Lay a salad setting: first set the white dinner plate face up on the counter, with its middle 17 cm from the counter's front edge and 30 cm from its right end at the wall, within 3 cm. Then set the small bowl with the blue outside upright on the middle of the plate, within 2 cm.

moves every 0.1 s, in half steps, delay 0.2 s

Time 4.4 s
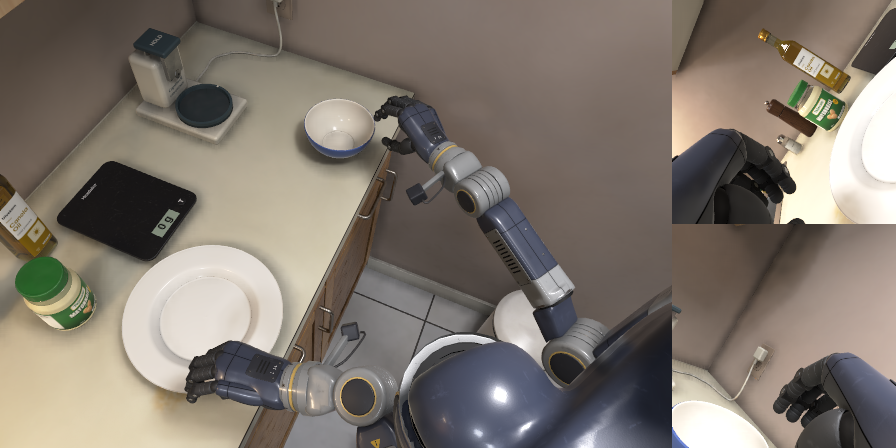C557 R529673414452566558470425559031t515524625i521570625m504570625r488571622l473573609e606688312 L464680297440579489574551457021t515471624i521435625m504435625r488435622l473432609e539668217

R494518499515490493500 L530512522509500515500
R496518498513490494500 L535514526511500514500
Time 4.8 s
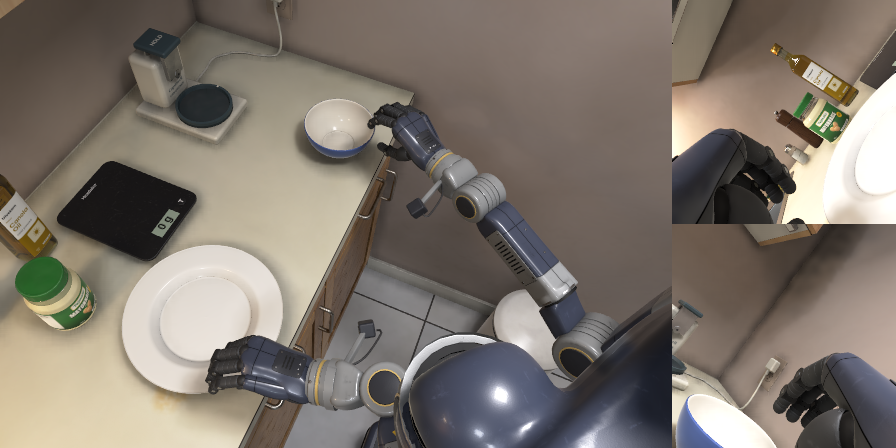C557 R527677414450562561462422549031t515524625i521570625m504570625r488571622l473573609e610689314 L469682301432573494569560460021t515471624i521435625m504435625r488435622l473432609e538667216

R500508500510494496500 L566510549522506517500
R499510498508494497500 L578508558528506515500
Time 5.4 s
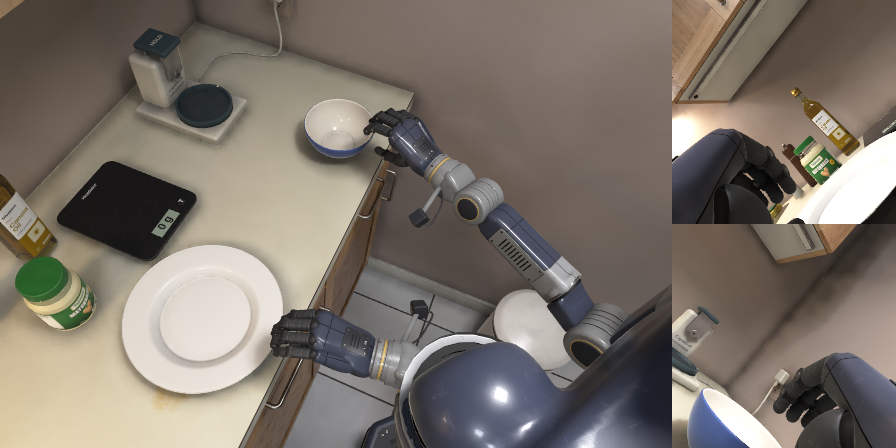C557 R526681415448559562455420539031t515524625i521570625m504570625r488571622l473573609e617690319 L492685319421559516555580476021t515471624i521435625m504435625r488435622l473432609e532677227

L513500506
R500498496500500500500 L503500501
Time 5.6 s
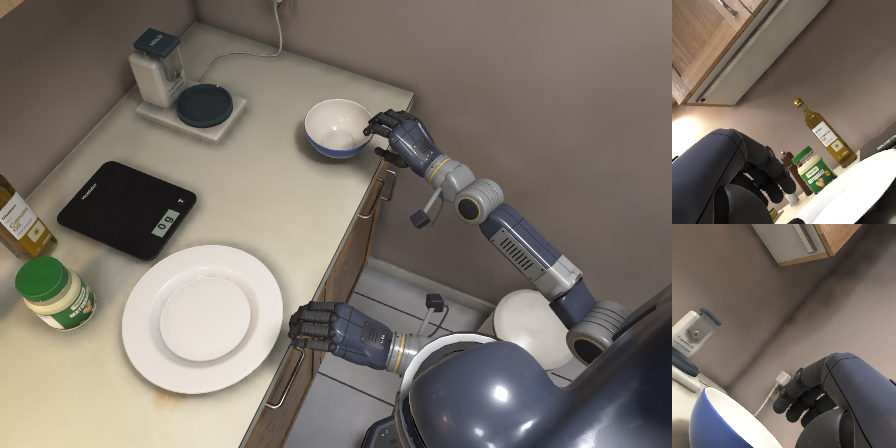C557 R527682415448558562454419537031t515524625i521570625m504570625r488571622l473573609e618690320 L496685322420557519553582479021t515471624i521435625m504435625r488435622l473432609e531679229

hold
hold
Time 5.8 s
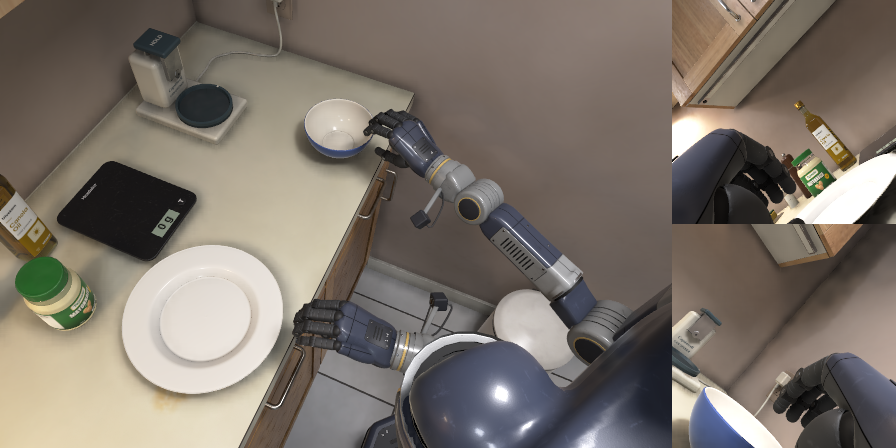C557 R526681415447558562454419537031t515524625i521570625m504570625r488571622l473573609e618690320 L496685322420557520553582479021t515471624i521435625m504435625r488435622l473432609e531679230

hold
hold
hold
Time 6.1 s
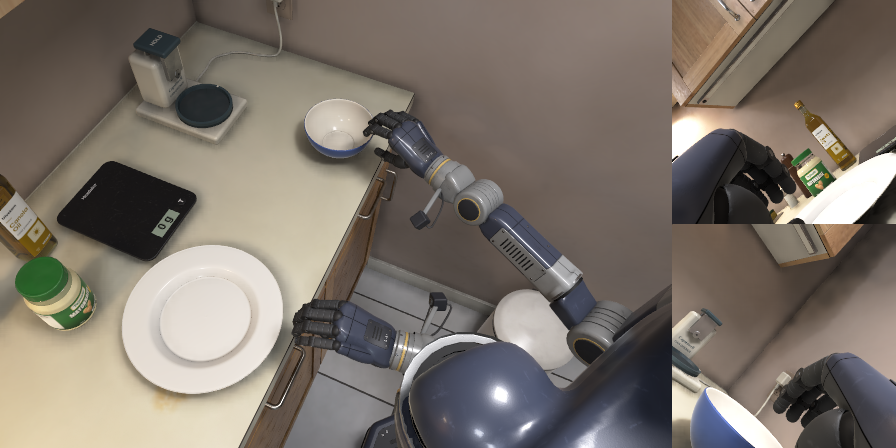C557 R526682414448558562454419537031t515524625i521570625m504570625r488571622l473573609e618690319 L496685322420557519553582479021t515471624i521435625m504435625r488435622l473432609e531679230

L502498496
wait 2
L502502499
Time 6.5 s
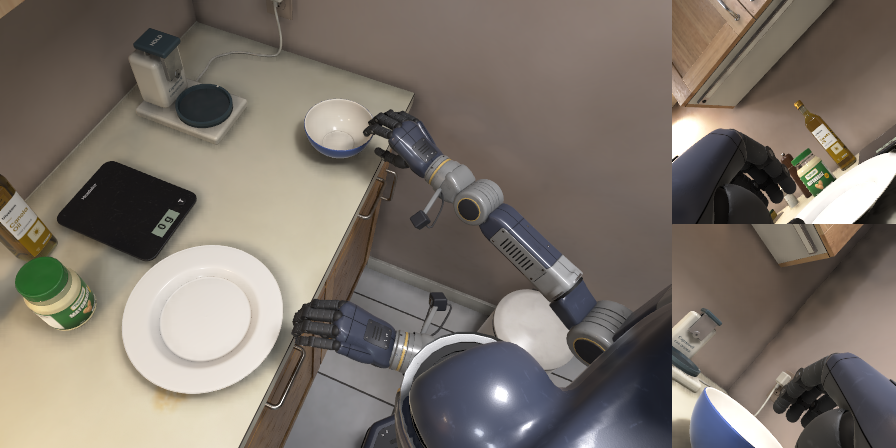C557 R526682415448558562454419537031t515524625i521570625m504570625r488571622l473573609e618690320 L496685322420557519554582479021t515471624i521435625m504435625r488435622l473432609e531679230

R498502501 L496510498
R495508503 L488522496502500503500
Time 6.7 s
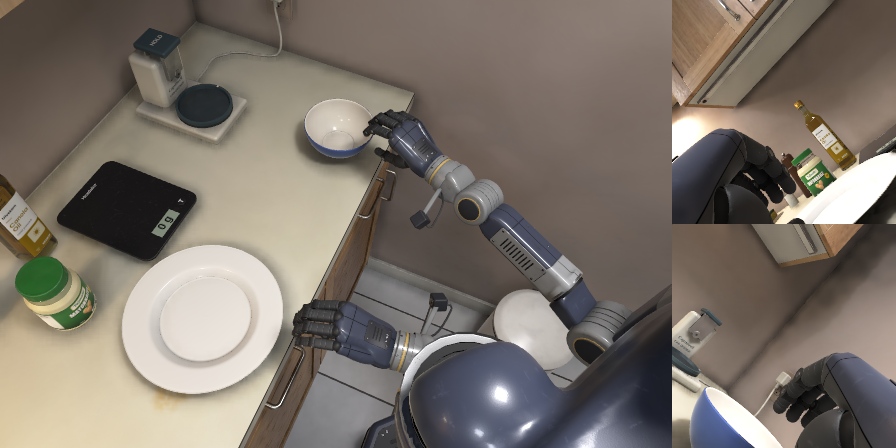C557 R526681414448558562454419537031t515524625i521570625m504570625r488571622l473573609e618690320 L496685322420557519554582479021t515471624i521435625m504435625r488435622l473432609e531679230

R490514506 L475538494501500506500
R486522508 L464550494503500508500
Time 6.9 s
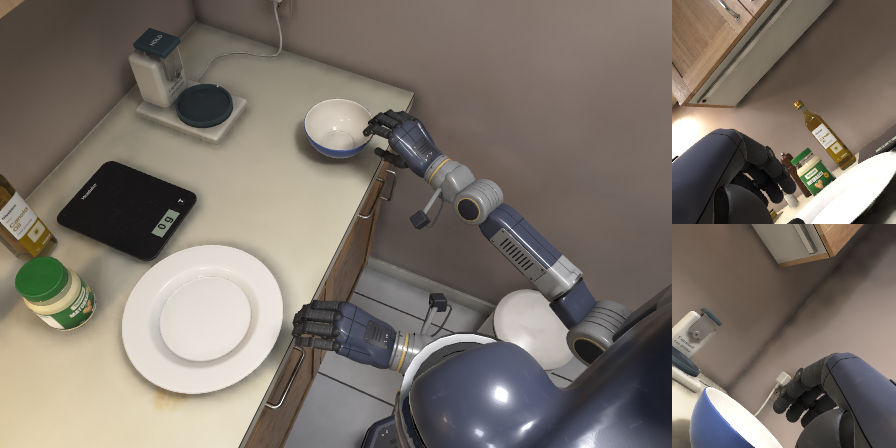C557 R526682415448558562454419537031t515524625i521570625m504570625r488571622l473573609e618690320 L496686322420557520553582479021t515471624i521435625m504435625r488435622l473432609e531679229

R486526511 L455550500501502506500
R487526513 L452540506501500506500
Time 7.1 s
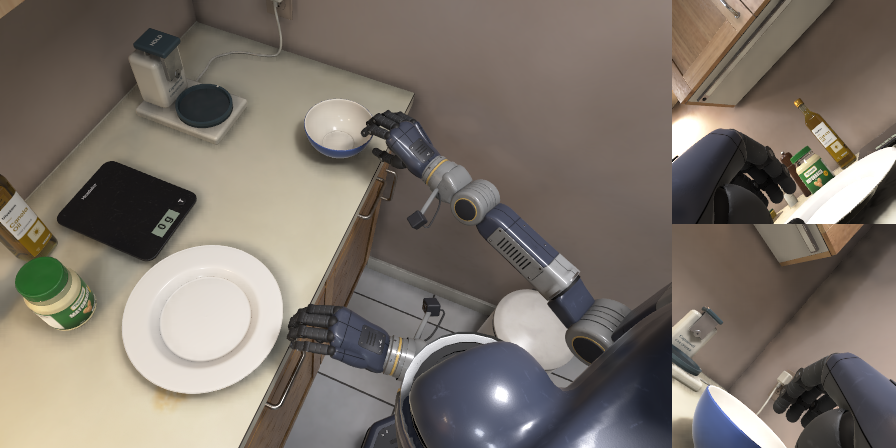C557 R524684416448558562454419537031t515524625i521570625m504570625r488571622l473573609e617690321 L492691321418554520551584480021t515471624i521435625m504435625r488435622l473432609e532678228

R489524512 L453524508
R489524509t500504500i500496500m500496500r500496500l500496500 L454510510
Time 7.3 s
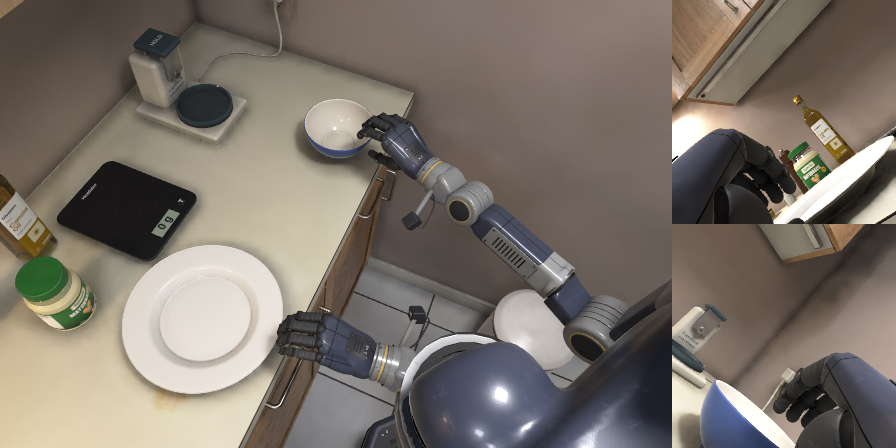C557 R523686417448558562454419538031t515524625i521570625m504570625r488571622l473573609e617690322 L488695321418553521549585480021t515471624i521435625m504435625r488435622l473432609e532678228

R493520507t500507498i500497499m500498499 L456502509
R494516506t500503500i500497500m500497500l500497500 L460498508
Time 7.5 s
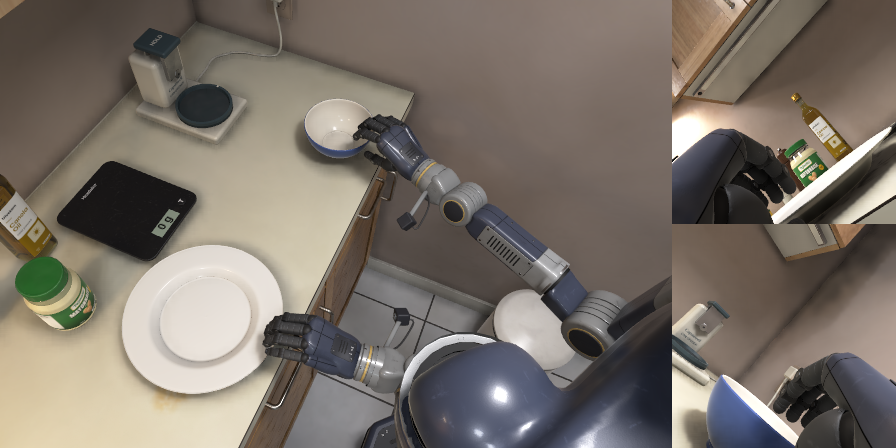C557 R521690419448558562454419538031t515524625i521570625m504570625r488571622l473573609e616689325 L481699323417551521548586481021t515471624i521435625m504435625r488435622l473432609e532679230

R496510505t500507498i500497499m500499499r500495500l500495500 L469498507
R497506502t500506499m500499500l500496500 L477498505
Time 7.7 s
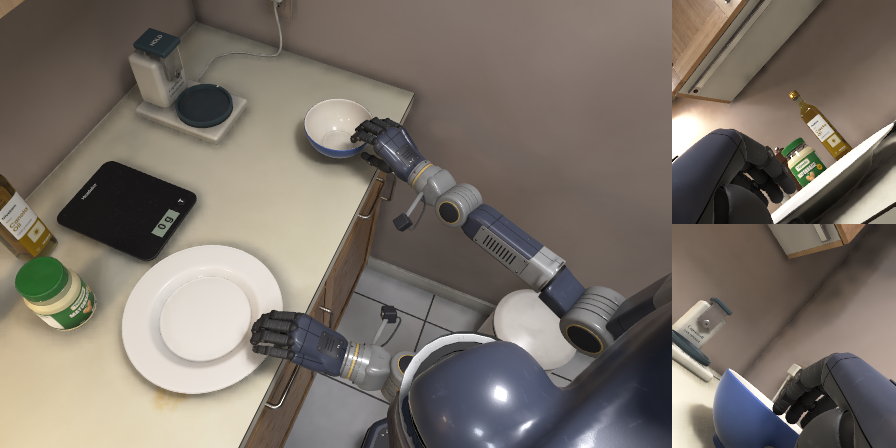C557 R520692420448558562454419537024t515528624i521567625m504568625r488568622l472569609e616689326 L476699324417551520548586481021t515471624i521435625m504435625r488435622l473432609e533680231

R498502501t501508498i500496499m500498499r500501500l500501500
Rt501507499m500498500r500498500l500498500 L497498499t500498500
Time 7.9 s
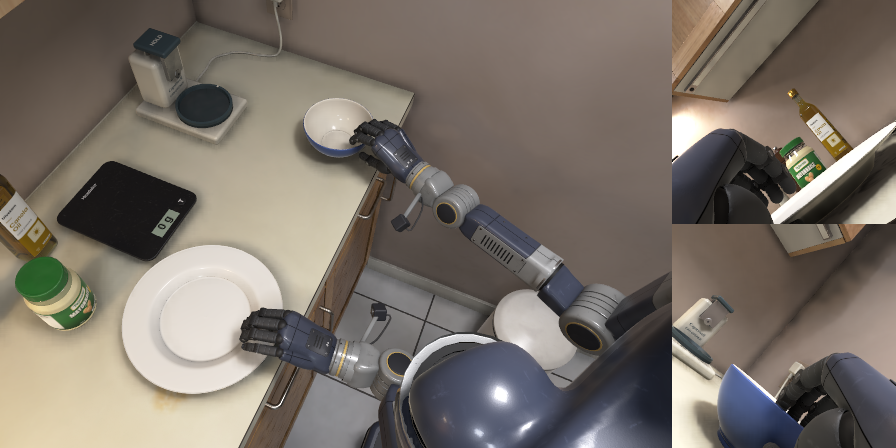C557 R520693420448558562454419537023t515529624i521566625m504567625r488567622l472568609e615688327 L474699325417551520548586481022t515473625i521435625m504435625r488435622l473432609e533680231

R502498499t500495502i500502501m500500501r500503500l500503500 Lt500497500
Rt499491502
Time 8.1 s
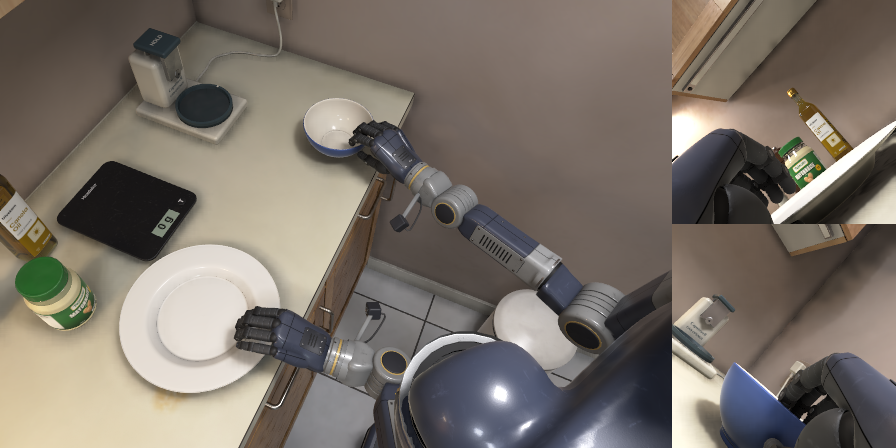C557 R519694420448558562454419538018t515532623i521564624m504566625r488564622l472566609e615688327 L472699325417551520548586481023t515473625i521435625m504435625r488435622l473432609e533680232

Rt499490502
Rt500496500 Lt500497499
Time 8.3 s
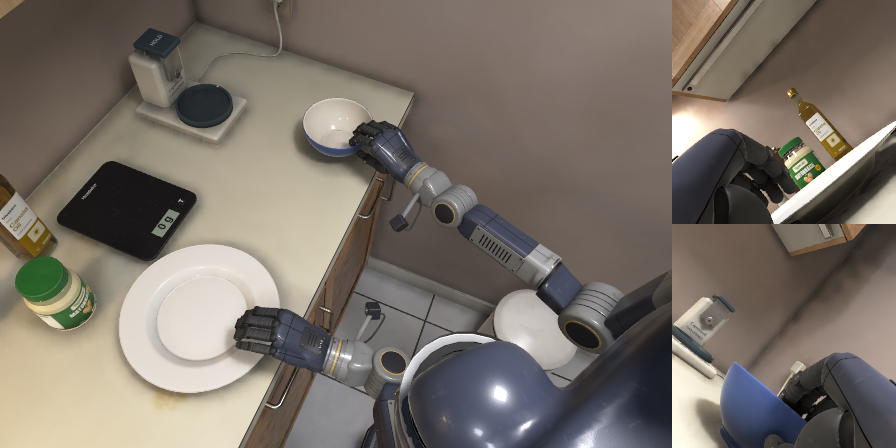C557 R519694420448558562454419537015t516534623i521563624m504565625r488565622l472566609e615688327 L472699325417551520548586481023t515473625i521435625m504435625r488435622l473432609e533680232

Rt500506500i500496500m500495500r500495500l500496500 Li500503501m500505500r500504500l500504500
R502500499l500495500 L500496500r500505500l500505500
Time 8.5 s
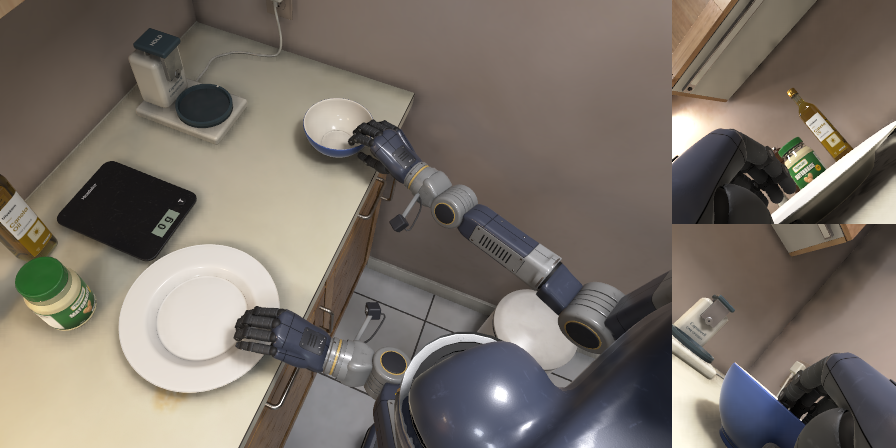C557 R519694421448558562454419537025t515526625i521566625m504566625r488567622l472569609e615688327 L472699325417551520548586481022t515472625i521435625m504435625r488435622l473432609e533680232

R502502499i500495500m500494500r500494500l500495500 L497496499t500499500i500504500m500505500r500505500l500505500
R500502500t500506500i500495500m500494500r500494500l500495500 L497498499t500499500i500507500m500506500r500505500l500505500
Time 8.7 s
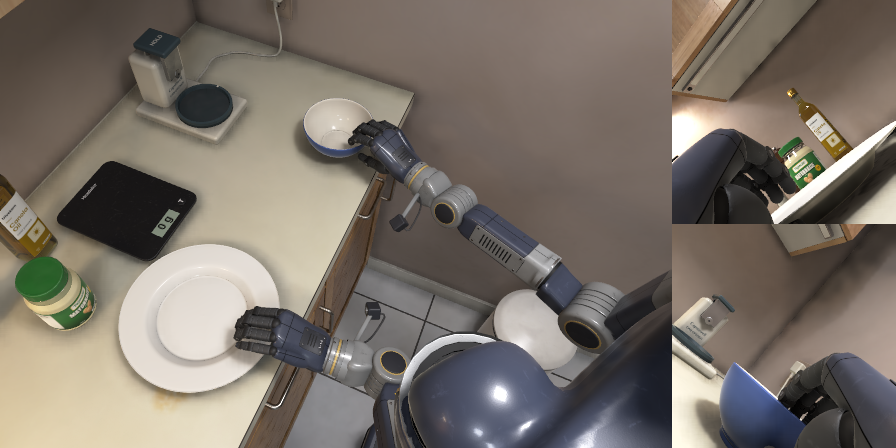C557 R519694421448558562454419537020t515528625i521564625m504564626r488565622l472567609e615688327 L472699325417551520548586481020t515472624i521436626m504437626r488436622l472434609e533680232

R500502500t500501500i500495500m500494500r500494500l500497500 L497498499m500505500r500505500l500505500
Ri500495500m500494500r500494500l501500500 Li500506500m500506500r500505500l500505500
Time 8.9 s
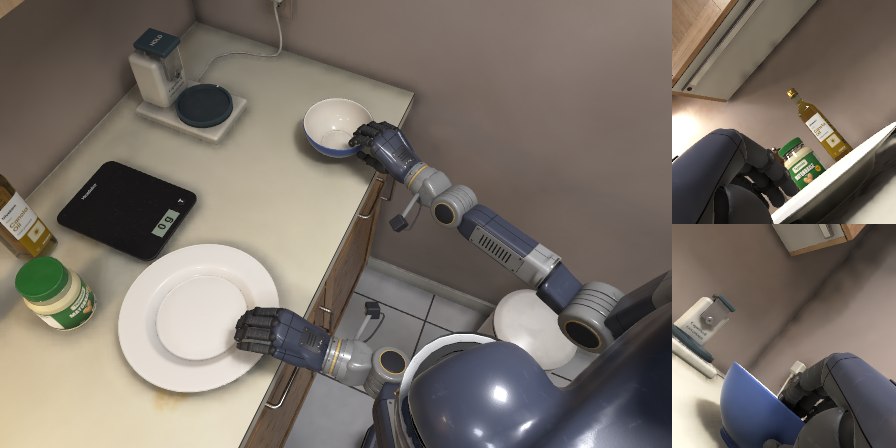C557 R519694421448558562454419537014t515532625i521561625m504561626r488561622l472564609e615688327 L471699325417551521548586481018t515473625i521439626m504440626r488440622l472437609e533680232

Ri500499500m500494500r500499500l501501500 Li500507500m500506500r500506500l500505500
R502502499t500503499i500499499m500499499r500499499l500499500 Lt500493499i500503499m500501499r500507500l500507500
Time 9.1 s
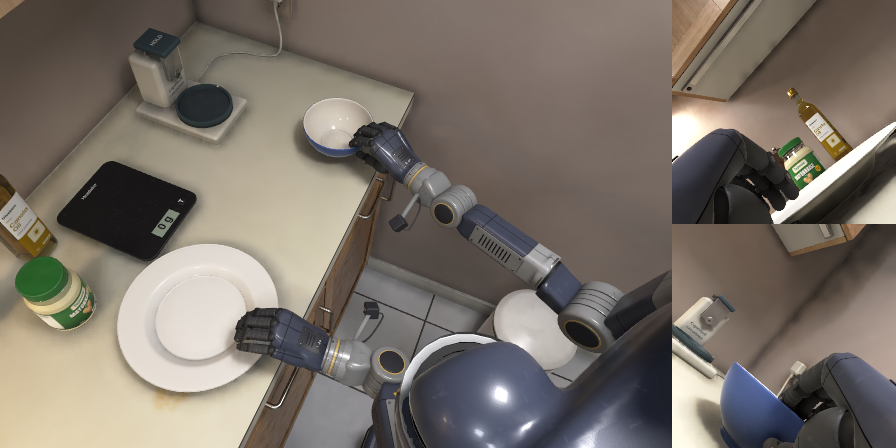C557 R519694421448558562455419537010t515532625i521559626m504557626r487558622l472563609e615688327 L471699325417551521548586481015t515473625i521443626m504444626r488443622l472441609e533680232

Rt501515496i500494498m500498498r500497499l500499500 Lt502480495i499509496m500503498
Rt502524491i499488496m500496497r500496498 Lt503467487i499514492m500505496
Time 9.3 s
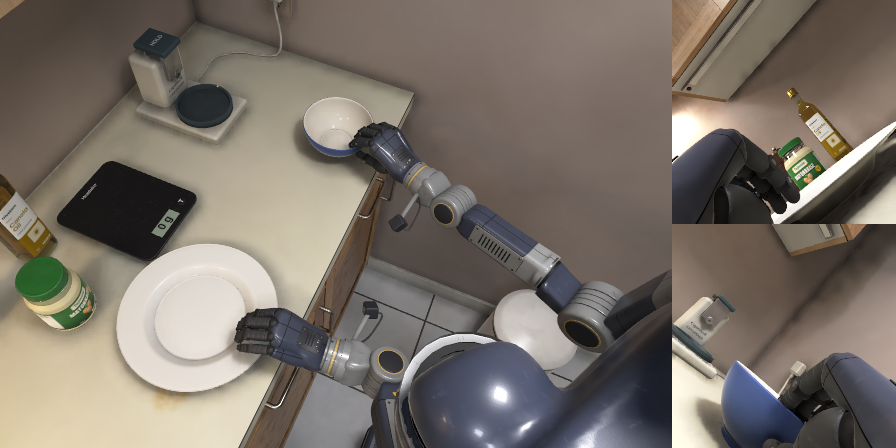C557 R519694421448558562454419537009t515532625i521558626m504553626r487557622l473564609e615688327 L471699325417551521548586481011t515473625i521446626m504448626r487446622l472444609e533680232

R502496499t503530487i499485494m500493496r501495498l501497499 Lt505461480i499517490m501508495
R502484499r501495498 L503496498500502504500t504467482r501505498
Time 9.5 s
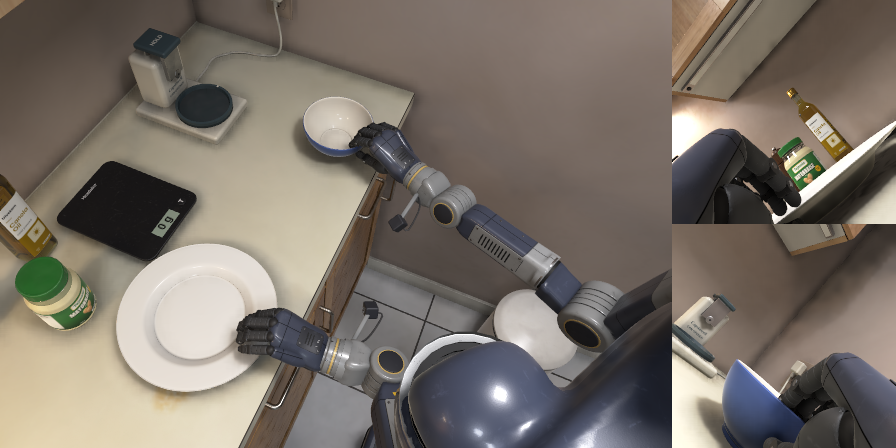C557 R519695421448558562454419537007t515534624i521558625m504554625r487557622l472564609e615688327 L471699325417551521548586481006t515469624i521449625m504448625r487449622l472447609e533681232

R502466499500498500500 L505492497502502511500t504467483i498520490m501509496r501507497l500502500
R503434501500496500500 L510488496503500520500m500510496r501507496
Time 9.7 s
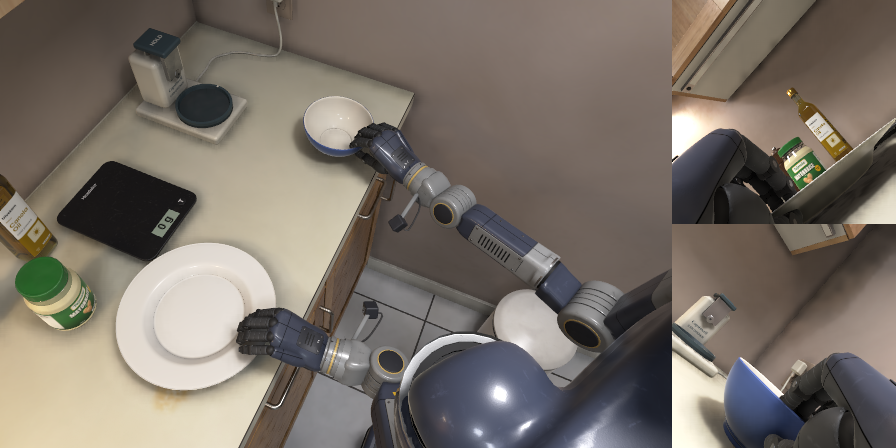C557 R519695421448559562454420538003t516536624i521556625m504553624r487557622l472563609e615688327 L471699325417551520548586481000t516463623i521450624m504449624r487450622l472448609e533681232

R505406504502494499500l500499500 L511484495503500528500
R505390508501492497500e487488532 L513482494504502533500t504467482r501506497
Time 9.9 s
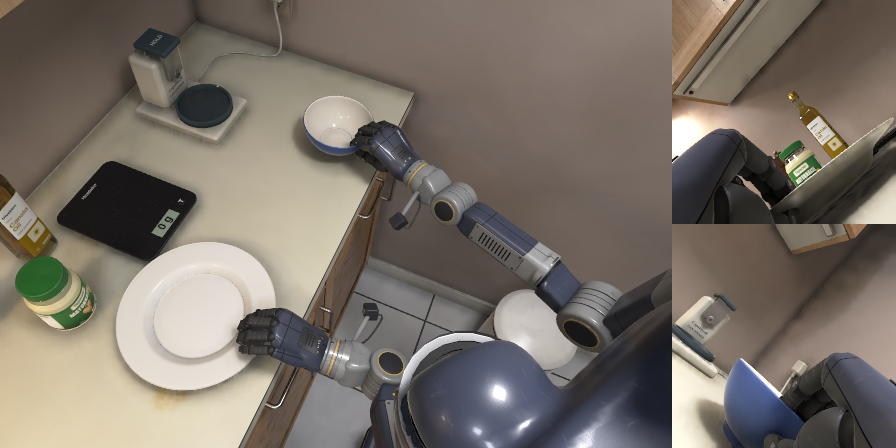C557 R519692421448560561453420538003t516536624i521555624m503552624r488556621l473562609e615688328 L471698325415548521545587481000t516462622i520449624m505449624r488450622l472449609e533680232

R503388512500488496500e482482544 L514480496505502535500r501504498
R501396513500488496500e482476551 L514478496506502536500i498521488
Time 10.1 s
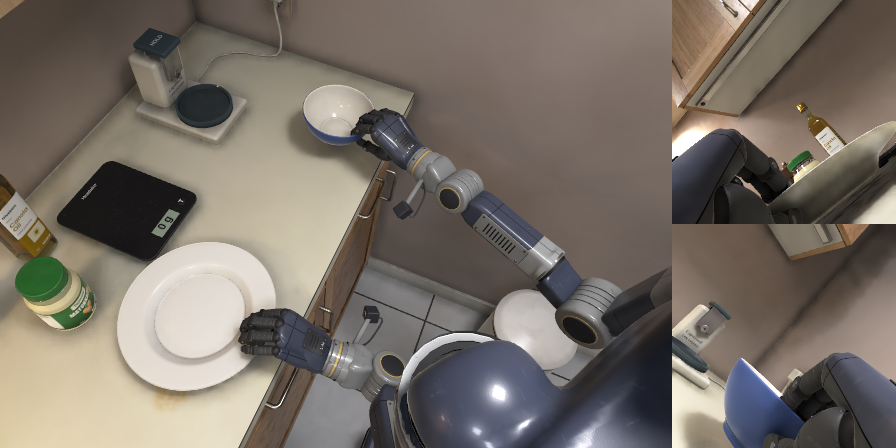C557 R519680422447560559451421537003t516536624i521555624m503552624r488556621l472562609e614687331 L472696325409536522532593482000t516463623i521450624m504450624r487452621l472450609e532681233

R502410515500490496500 L511478495504500537500
R505436511501494497500 L510470496504500533500t503469484i498523487m501509494
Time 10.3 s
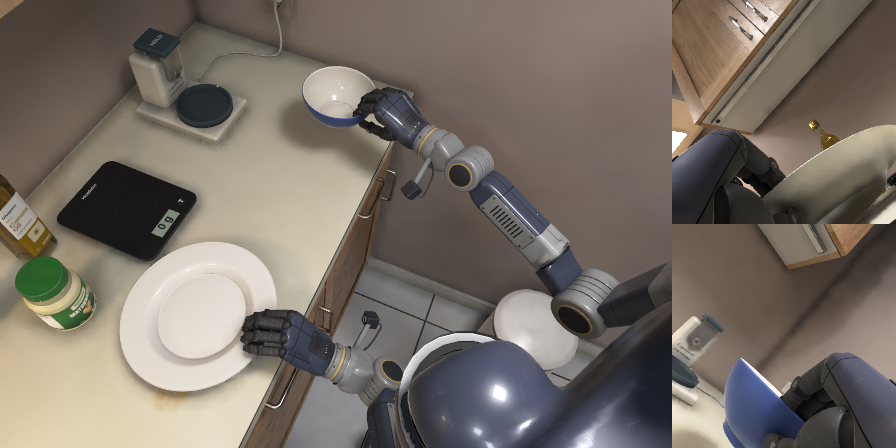C557 R519669424445562556448422535003t516536624i521555624m503552624r488556622l472562609e612684337 L473693325406524524520597483000t516462622i521449625m504450625r487452621l472450609e531682234

R505460504502496499500 L508458497504500526500l501502499
R504482500t501528488m501495498l502498500 L505446497503500517500
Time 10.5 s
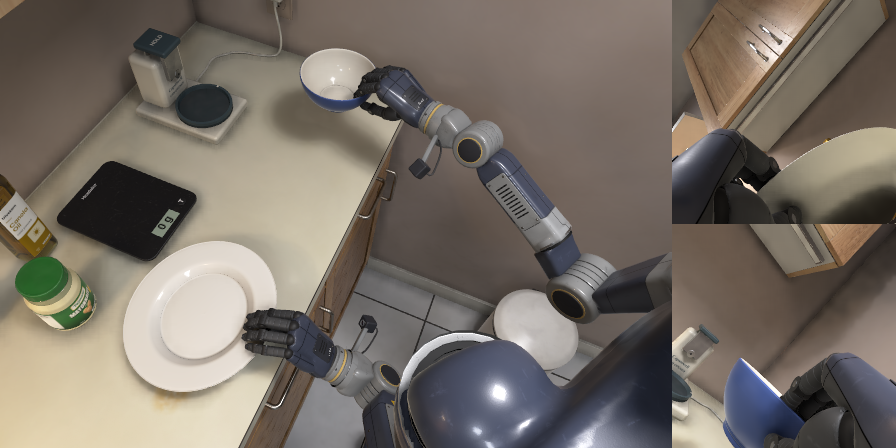C557 R519662425445563554445424534003t516536624i521555624m503552624r488556622l472562609e611683339 L473692324404513524510598484000t517462622i521448625m504450625r487451621l472450609e530682235

R503490498 L505438497502500511500
L503448498
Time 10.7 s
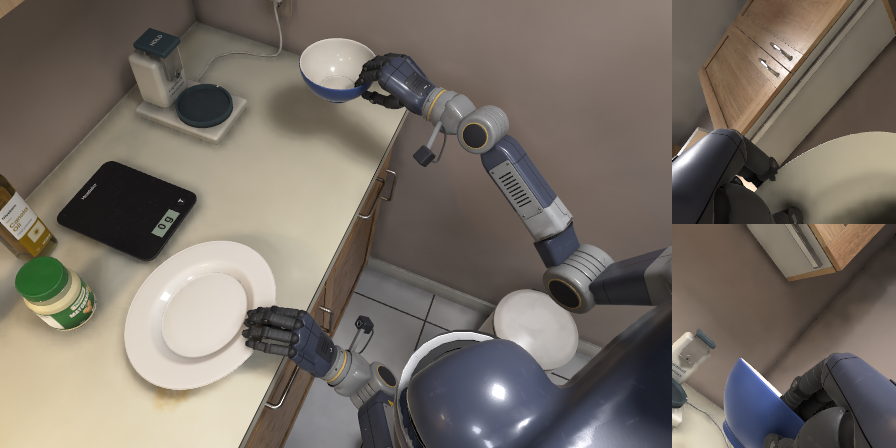C557 R519658426445564554444424533003t516536624i521555624m503552624r488556622l472562609e610682342 L474688325403505524501599485000t517463623i521448625m506449625r487451622l472448610e530682235

L503464498m498510493l502503499
L503482498
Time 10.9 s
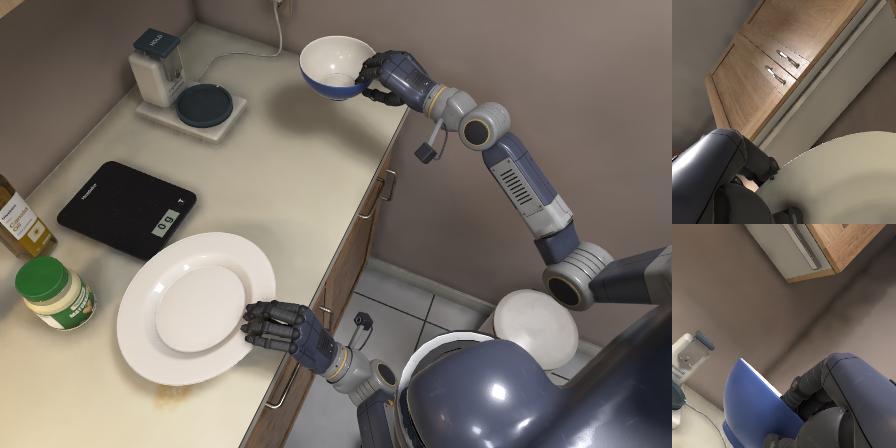C557 R519657426445564554444424533003t516536624i521555624m504552624r488556622l473562609e610681342 L474680324403502524498599485000t517463623i521448625m507450625r487451621l472449610e530681233

hold
hold
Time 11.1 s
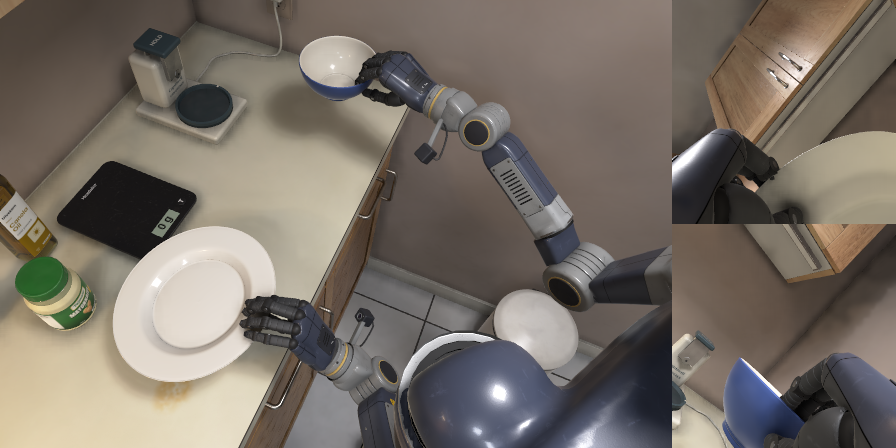C557 R519657426445564554444424533003t516536624i521555624m504552624r488556622l473562609e610681342 L474677324403502524498599485000t517463623i521448625m506450625r487451621l472449610e530680232

hold
Rt500528488i499488496l500498499 Li498524486m500509494l503503498
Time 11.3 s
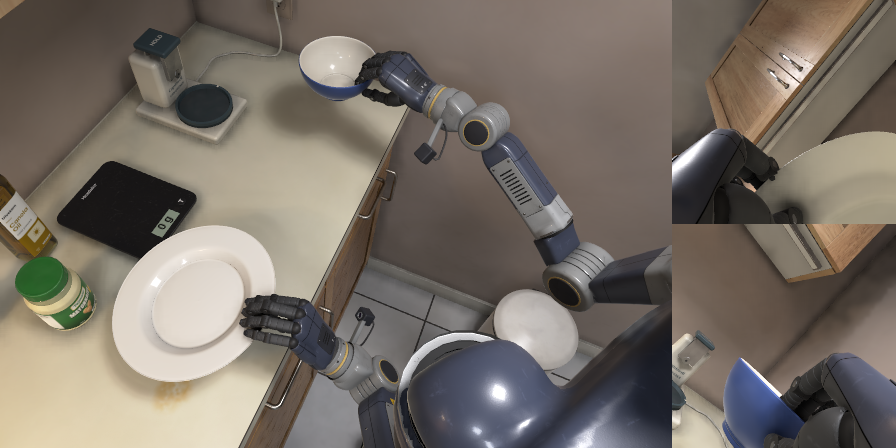C557 R519657426445564554444424533003t516536624i521555624m504552624r488556622l473562609e610681342 L474677324403502524498599485000t517463623i521448625m505450624r487451621l472449610e530680232

L503494498
R504494495
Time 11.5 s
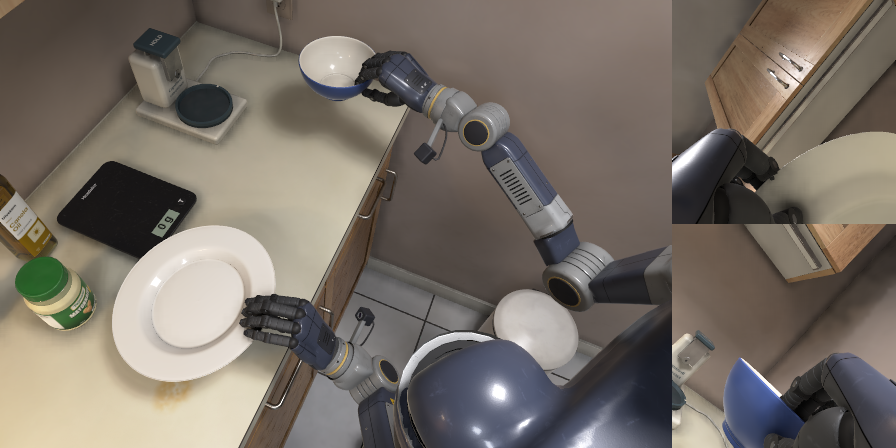C557 R519657426445564554444424533003t516536624i521555624m504552624r488556622l473562609e610681342 L474677324403502524498599485000t517463623i521448625m504450624r487451621l472449610e530680232

hold
Ri500486495l501499500 Lt502468483m503508495l501502499
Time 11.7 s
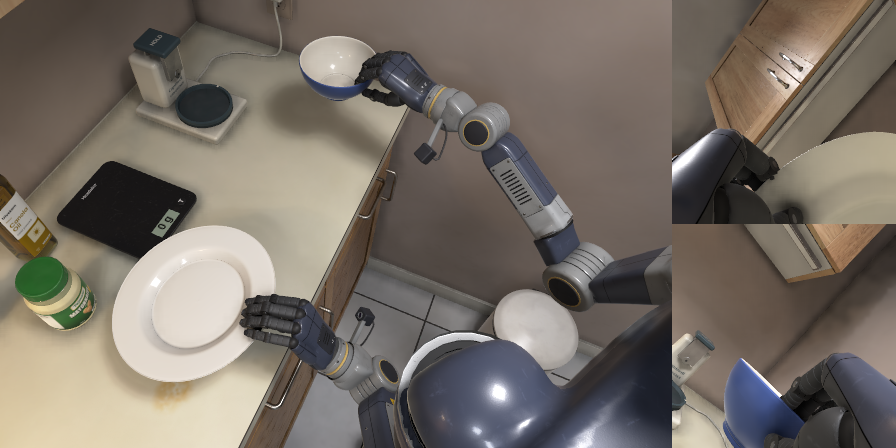C557 R519657426445564554444424533003t516536624i520556625m504552624r488556622l472562609e610681342 L474677324403502524498599485000t516463623i521448625m502450624r487451621l473449609e530680232

hold
hold
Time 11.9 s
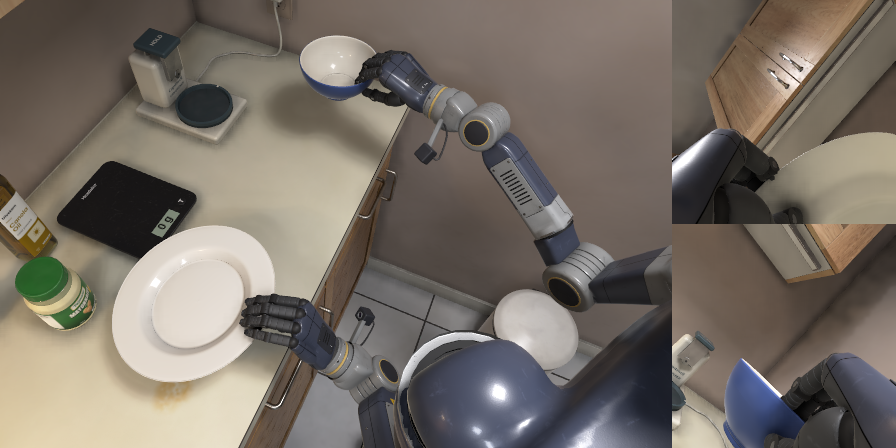C557 R519657426445564554444424533003t516536624i520556625m504552624r488556622l472562609e610681342 L474677324403502524498599485000t517463623i521448625m502450624r487451621l473449609e530680232

L507496512501504506500i498524486m500510494r501505498
L515494531501508506500
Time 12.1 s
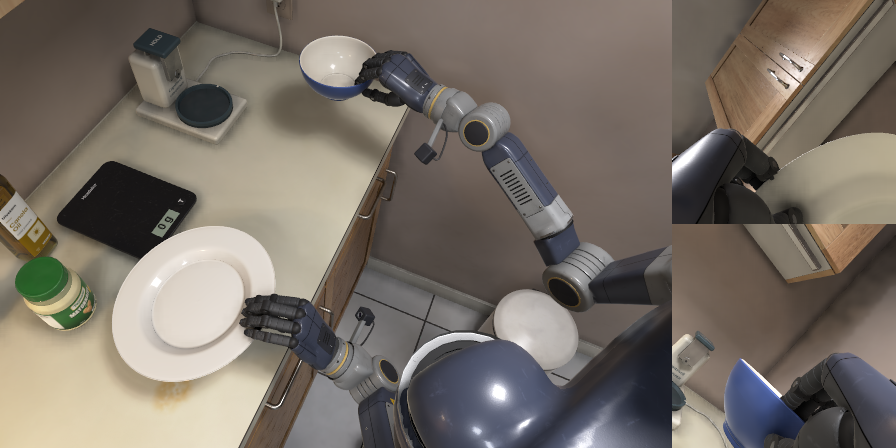C557 R519657426445564554444424533003t516536624i520556625m504552624r488556622l472562609e610681342 L474677324403502524498599485000t517463623i521448625m505450624r487451621l473449609e530680232

Rt499528487m500496498 L524492558502514503500
L532492579502520503500
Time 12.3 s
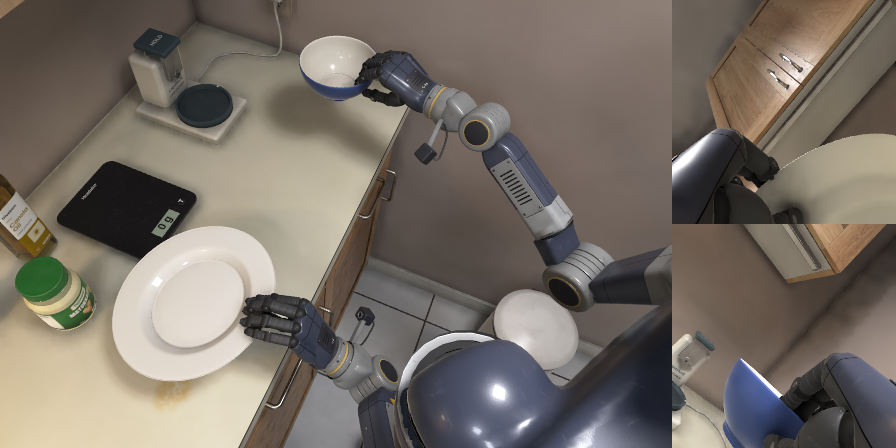C557 R519657426445564554444424533003t516535624i521556625m504552624r488556622l473562609e610681342 L474677325403501525498599485000t516463623i521449625m506450624r487451621l473449609e530681233

L540492591500524504500
L540492595500524504500
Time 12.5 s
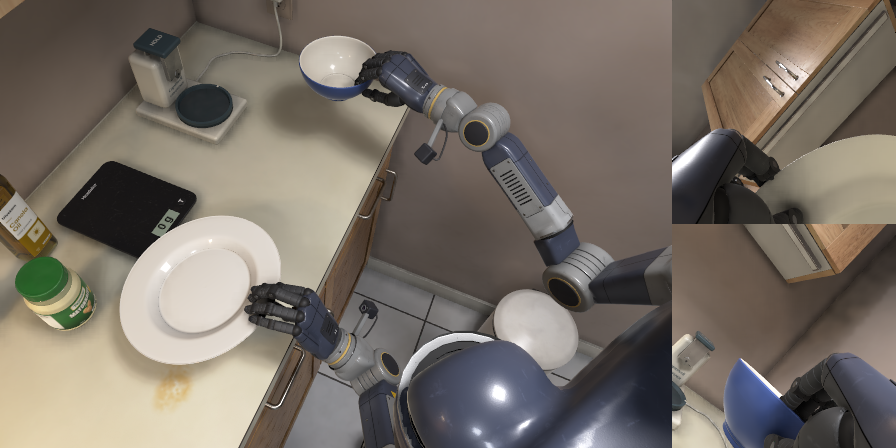C557 R519657426445564554444424533003t516535624i521556625m504552624r488556622l473562609e610681342 L477676332405501530497599486000t517464623i521449625m507450624r487451622l473449609e529683236

L540494595502524503500
L540496595502524503500
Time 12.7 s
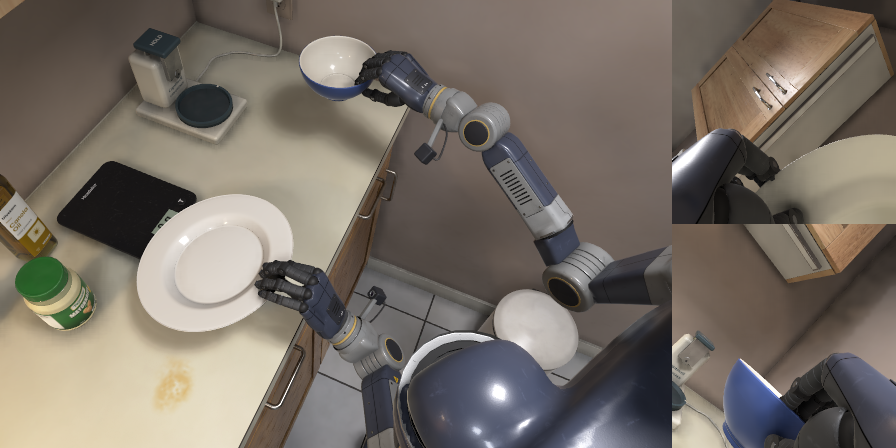C557 R519657426445564554444424533003t515535624i521556625m504552624r488556622l473562609e610681342 L482676345408501540495599486000t517464623i521449625m507450624r487451622l473449609e528687245

L540498595502526503500
L538500596502526503500
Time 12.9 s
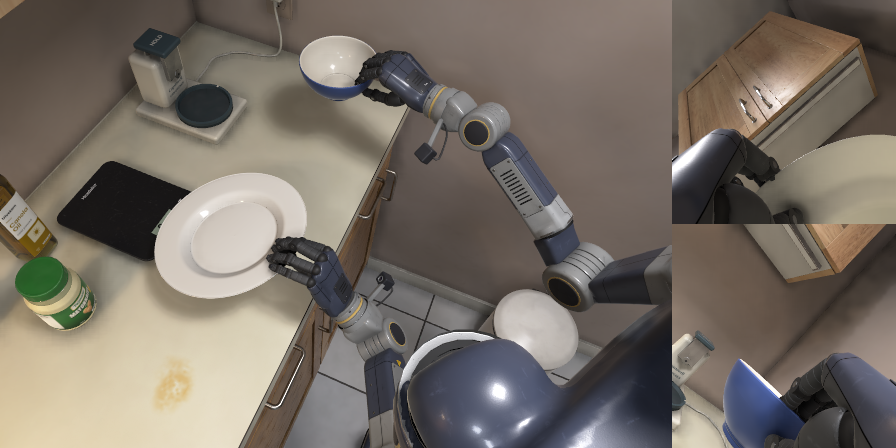C557 R519657426445564554444424533003t515535624i521556625m504552624r488556622l473562609e610681342 L486676356412501548494599487000t517464623i521449625m507450624r487451622l473449609e529689252

R503496498 L538504596502526503500
L537506594502524503500
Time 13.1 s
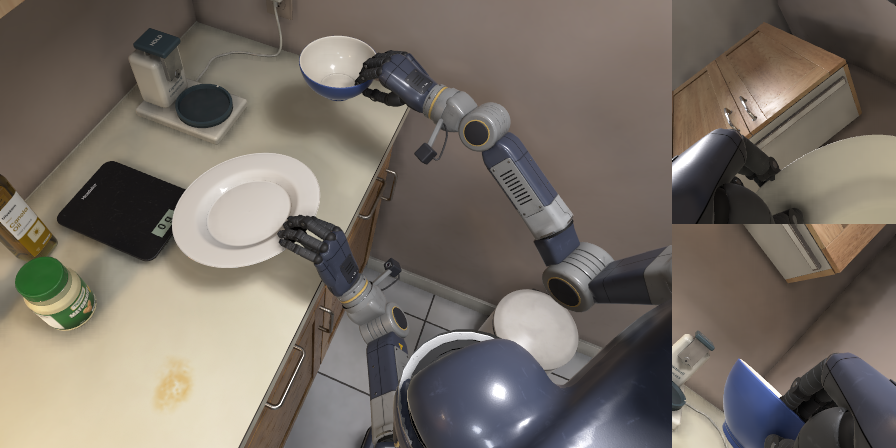C557 R519657426445564554444424533003t515535624i521556625m504552624r488556622l473562609e610681342 L490676367417501556493599487000t517464623i521449625m507450624r487451622l473449609e530690259

L537510594502524503500
L535512591502522503500t501467484m498510494r501506497l503503499
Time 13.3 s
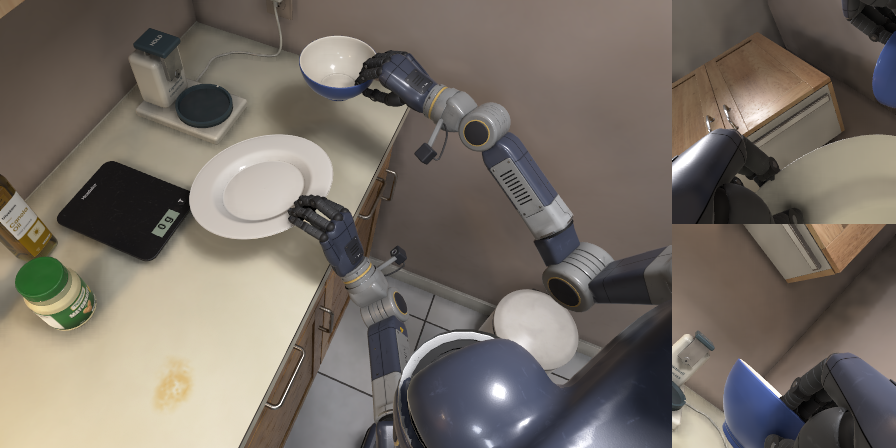C557 R519657426445564554444424533003t515535624i521556625m504552624r488556622l473562609e610681342 L494677379423501564492599488000t517464623i521449625m507450624r487451622l473449609e532691267

L529518581504516502500
L524522570504510502500
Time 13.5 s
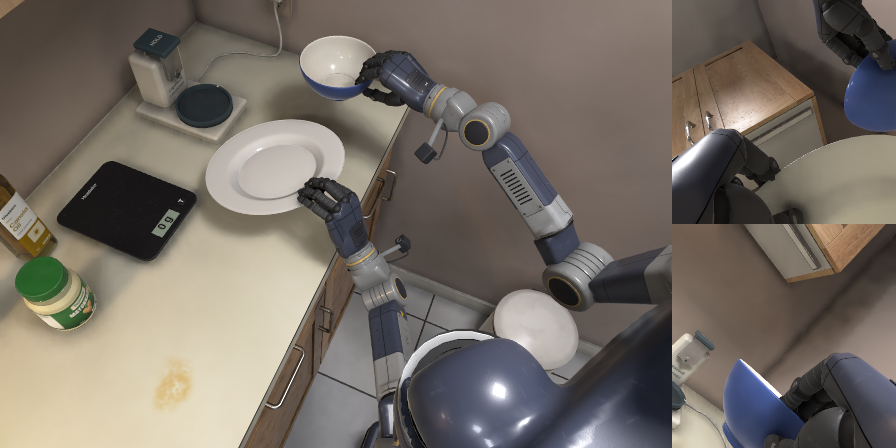C557 R519657426445564554444424533003t515535624i521555625m504552624r488556622l473562609e610681342 L497679387427501568491599488000t517464623i521449625m507450624r487451622l473449609e533691271

L517524551501504502500m497511493l502503499
L511524533500502500500
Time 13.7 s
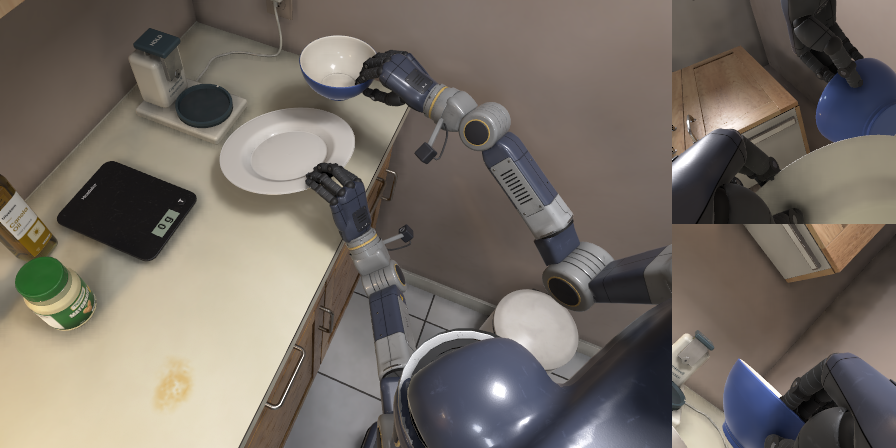C557 R519657426445564554444424533003t515535624i521555625m504552624r488556622l473562609e610681342 L500681397432501573490599489000t517464623i521449625m508450624r487452622l474448609e534691279

L506524517497500495500e492496526
L503522505494500490500t502466483m502506496r502507497l501502499
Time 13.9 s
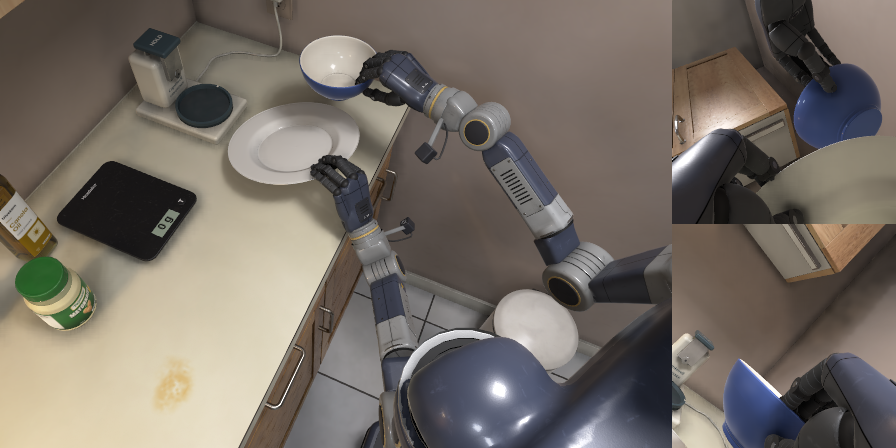C557 R519657426445564554444424533003t515535624i521555625m504552624r488556622l473562609e610681342 L502684403433502574490599489000t517464623i521450624m507450624r487452622l474449609e535690286

L500520500489500486500m502504498r502506497
L501520497486500481500i498523487m502505497
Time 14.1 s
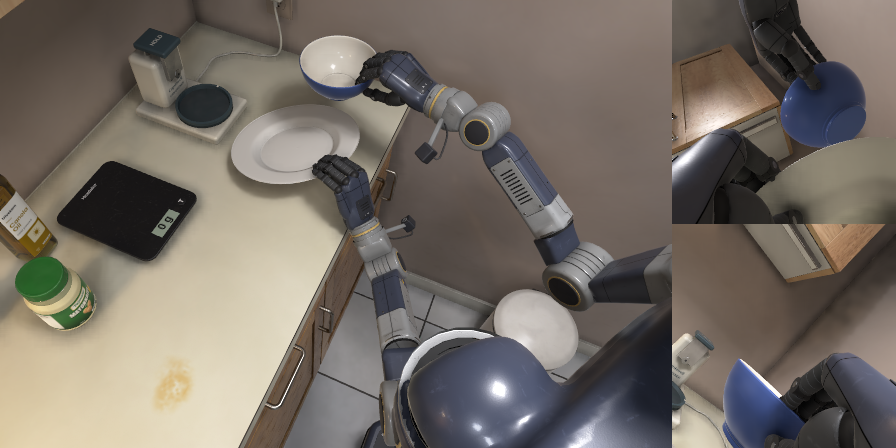C557 R519657426445564554444424533003t515535624i521555625m504552624r488556622l473562609e610682342 L503689406433506574494599486000t516464623i521450624m502451624r487452622l474449609e534690289

L501520497482498478500t502468484m501507496l499500500
Rt499528488i500488495m501497499l502498499 L499520498482498478500
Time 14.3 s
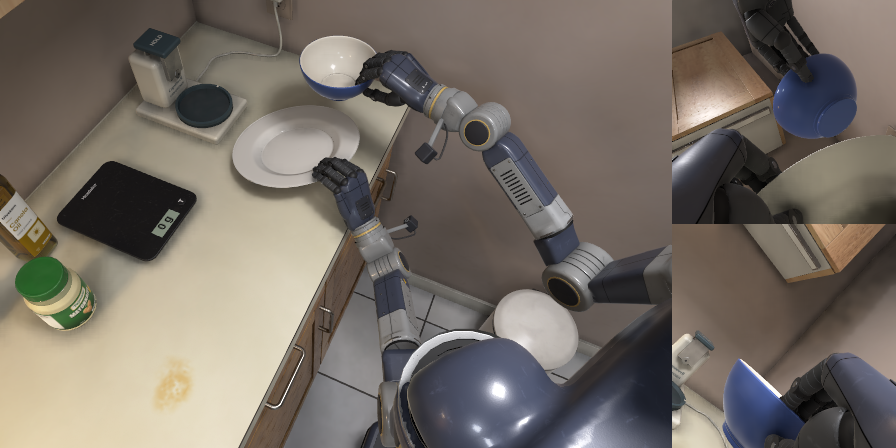C557 R519657426445564554444424533003t515535624i521555625m504552624r488556622l473562609e610682342 L503690406434512574498598482000t516463623i521450624m504451623r487453621l474450609e534690288

L500514500482498478500r501503499
L499510498481498477500
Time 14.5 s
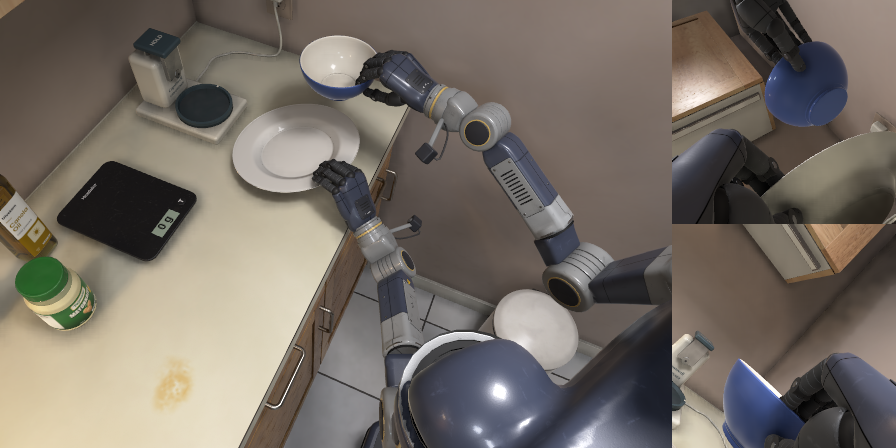C557 R519657426445564554444424533003t515535624i521555625m504552624r488556622l473562609e610682342 L503694406435525572509596474000t516464623i521451624m505452623r488454621l474450609e535690285

L501506497482500478500t502466483l500501500
Rl501499500 L501504497484500482500
